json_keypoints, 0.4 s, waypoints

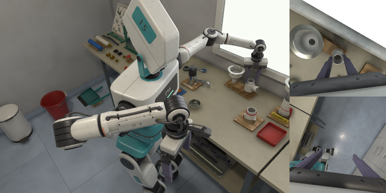R 336 -286 431, 0 0 -100, 0 -100 0, 128. L 405 658 120, 0 0 -100, 96 29 0, 44. Base. Camera 535 -670 1133, -46 59 -67, 84 53 -11
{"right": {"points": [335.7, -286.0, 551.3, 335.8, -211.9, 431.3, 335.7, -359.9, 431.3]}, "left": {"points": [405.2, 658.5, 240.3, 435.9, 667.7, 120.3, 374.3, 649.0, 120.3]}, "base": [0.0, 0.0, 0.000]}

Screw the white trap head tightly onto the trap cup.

{"right": {"points": [335.6, -286.0, 551.3, 335.8, -212.0, 431.3, 335.6, -360.0, 431.2]}, "left": {"points": [408.6, 643.4, 314.7, 434.7, 657.2, 194.8, 383.2, 629.6, 194.6]}, "base": [-0.1, 0.0, 0.000]}
